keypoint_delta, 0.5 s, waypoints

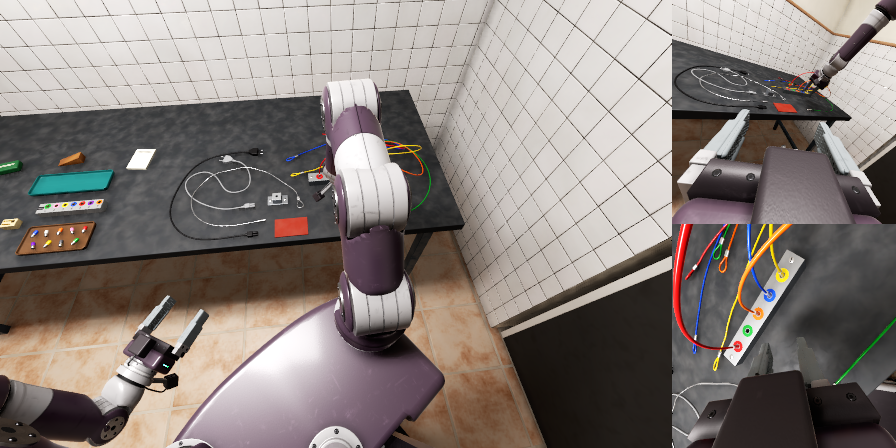R 28 727 621, 10 86 50, 78 24 -58, 36. L -343 650 185, 38 7 92, 91 -19 -36, 94. Camera 810, 0 84 54, 100 0 0

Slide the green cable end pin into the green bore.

R548489480467523456423526422 L500500500
